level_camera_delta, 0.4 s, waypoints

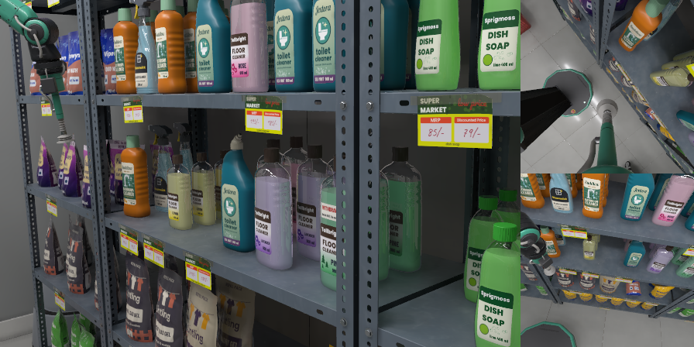R -500 126 1417, 10 99 12, 99 -11 9, 40. Camera 1223, 0 15 99, 100 2 0

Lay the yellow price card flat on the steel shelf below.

R507500499498498496500
